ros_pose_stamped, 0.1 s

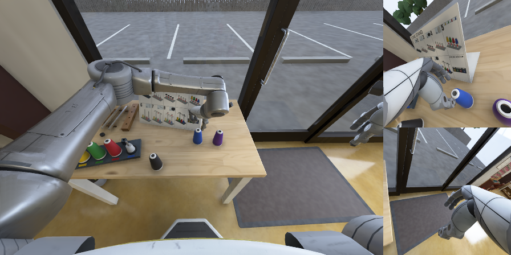R 364 -500 343, -1 0 -100, 64 -77 0, 60, tips 12 12 134, 26 89 136, 7 89 135, -11 43 71. L 596 -49 149, 1 2 -100, -81 -59 -2, 50, tips 13 -18 134, 26 -83 135, 7 -84 136, -11 -44 71. Base. Camera 133 -6 639, 67 -1 -74, -2 -100 0
right_pose: {position: {x: 0.3642, y: -0.4998, z: 0.3425}, orientation: {x: -0.940, y: -0.341, z: 0.003, w: 0.000}}
right_gripper: {position: 0.0605}
right_thumb: {thumb_x: 0.0123, thumb_y: 0.0123, thumb_z: 0.1341}
right_index: {index_x: 0.0256, index_y: 0.0891, index_z: 0.1358}
right_middle: {middle_x: 0.0069, middle_y: 0.0888, middle_z: 0.1350}
right_ring: {ring_x: -0.0106, ring_y: 0.0433, ring_z: 0.0710}
left_pose: {position: {x: 0.5958, y: -0.0494, z: 0.1486}, orientation: {x: -0.892, y: 0.452, z: 0.000, w: 0.009}}
left_gripper: {position: 0.0496}
left_thumb: {thumb_x: 0.0132, thumb_y: -0.0176, thumb_z: 0.1340}
left_index: {index_x: 0.0262, index_y: -0.0832, index_z: 0.1353}
left_middle: {middle_x: 0.0070, middle_y: -0.0836, middle_z: 0.1359}
left_ring: {ring_x: -0.0106, ring_y: -0.0436, ring_z: 0.0713}
base: {forward: 0.0000, left: 0.0000, turn_left: 0.000}

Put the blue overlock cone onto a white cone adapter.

right_pose: {position: {x: 0.3641, y: -0.4987, z: 0.3430}, orientation: {x: -0.940, y: -0.341, z: 0.003, w: 0.000}}
right_gripper: {position: 0.0606}
right_thumb: {thumb_x: 0.0122, thumb_y: 0.0129, thumb_z: 0.1341}
right_index: {index_x: 0.0256, index_y: 0.0893, index_z: 0.1358}
right_middle: {middle_x: 0.0068, middle_y: 0.0888, middle_z: 0.1350}
right_ring: {ring_x: -0.0107, ring_y: 0.0433, ring_z: 0.0711}
left_pose: {position: {x: 0.5961, y: -0.0493, z: 0.1366}, orientation: {x: -0.891, y: 0.453, z: -0.003, w: 0.007}}
left_gripper: {position: 0.0495}
left_thumb: {thumb_x: 0.0137, thumb_y: -0.0176, thumb_z: 0.1340}
left_index: {index_x: 0.0261, index_y: -0.0833, index_z: 0.1353}
left_ring: {ring_x: -0.0106, ring_y: -0.0437, ring_z: 0.0706}
